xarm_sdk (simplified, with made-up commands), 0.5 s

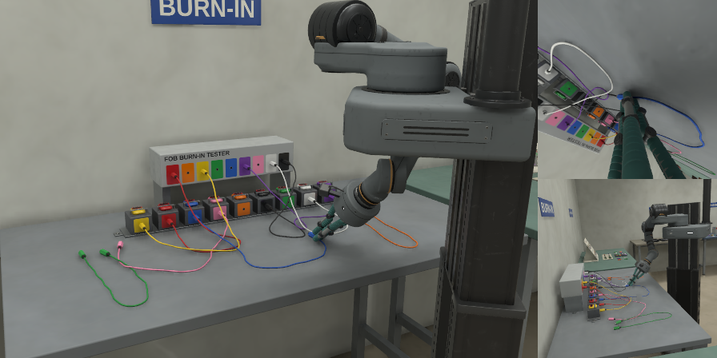R 236 -327 18, 58 -44 -69, -55 42 -72, 8. Base. Camera 113 973 526, 19 -95 -26, -98 -20 0
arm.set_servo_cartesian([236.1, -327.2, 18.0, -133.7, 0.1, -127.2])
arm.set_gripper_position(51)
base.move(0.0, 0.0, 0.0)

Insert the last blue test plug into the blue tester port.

arm.set_servo_cartesian([242.5, -325.6, 69.2, -133.9, 0.0, -127.4])
arm.set_gripper_position(3)
